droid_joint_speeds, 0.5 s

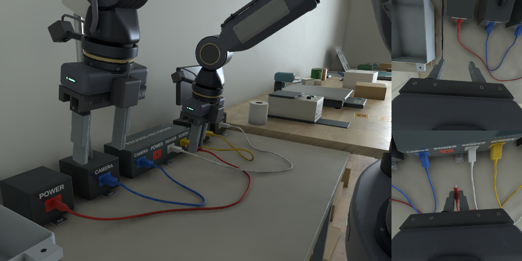R joints -56 60 -44 86 19 45 15, 524 13 75, 20 -2 -98, -2 -100 1, 11. L joints -22 23 -40 95 -2 50 -15, 499 322 168, 21 0 -98, -1 -100 0, 60. Torso joints 536. Base. Camera 163 616 322, 49 -82 -29, -85 -52 2

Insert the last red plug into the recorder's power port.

[0.25, 0.27, 0.08, -0.46, 0.01, 0.10, -0.01, 1.00, 0.00, 0.00, 0.00, 0.00, 0.00, 0.00, 0.00, 0.46, 0.000, 0.000, 0.000, 0.000]
